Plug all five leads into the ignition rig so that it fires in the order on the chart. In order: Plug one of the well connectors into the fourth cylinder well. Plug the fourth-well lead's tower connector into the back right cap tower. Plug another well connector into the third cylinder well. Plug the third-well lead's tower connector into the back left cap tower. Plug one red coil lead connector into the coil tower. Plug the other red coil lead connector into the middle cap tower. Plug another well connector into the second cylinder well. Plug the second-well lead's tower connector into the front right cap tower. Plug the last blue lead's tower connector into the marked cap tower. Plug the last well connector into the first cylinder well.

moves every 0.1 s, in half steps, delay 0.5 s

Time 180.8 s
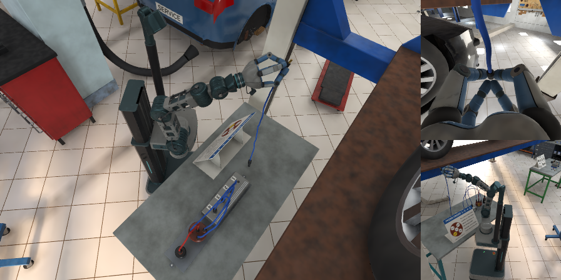C559 R577647423593466516464433566010t500479655i519500655m500508650r491500650e456707414

Rt499524486i466496475
Rt499524486i466496475
Rt499524486i466496475
Rt499524486i466496475
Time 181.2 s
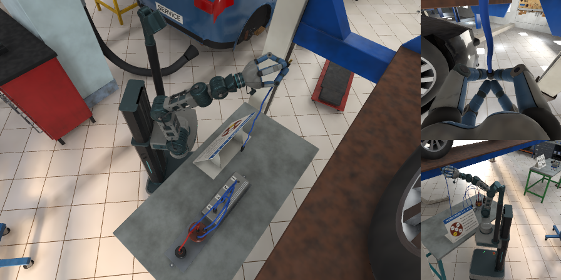C559 R577647423593466516464433566010t500479655i519500655m500508650r491500650e456707414

Rt499524486i466496476
Rt499524486i466496476
Rt499524486i466496476
Rt499524486i466496476
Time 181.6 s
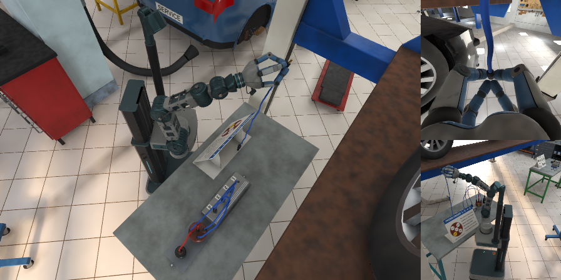C559 R577647423593466516464433566010t500479655i519500655m500508650r491500650e456707414

Rt499524486i466495476
Rt499524486i466495476
Rt499524486i466495476
Rt499524486i466495476
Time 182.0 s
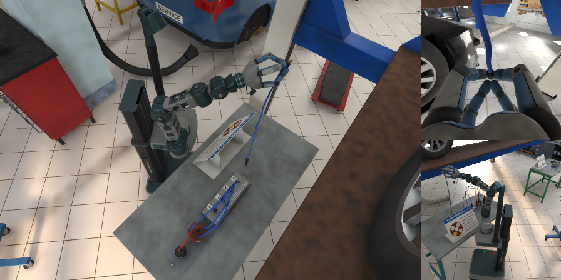C559 R577647423593466516464433566010t500479655i519500655m500508650r491500650e456707414

Rt499524486i466495476
Rt499524486i466495476
Rt499524486i466495476
Rt499524486i466495476
